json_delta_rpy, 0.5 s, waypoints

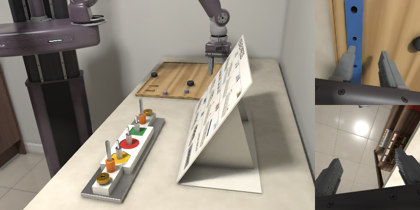R 331 -109 311, 0 0 -100, 0 100 0, 94. L 103 676 67, 0 0 -100, -57 -82 0, 43. Base. Camera 1166 206 465, -89 17 -42, 22 97 -6

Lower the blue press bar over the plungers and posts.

{"right": {"position": {"x": 0.7, "y": -0.7, "z": 0.2}}, "left": {"position": {"x": -34.6, "y": 46.7, "z": -6.0}, "rotation": {"roll": 0.3, "pitch": 0.3, "yaw": 7.7}}, "base": {"forward": 0.1, "left": -0.1, "turn_left": 0.0}}
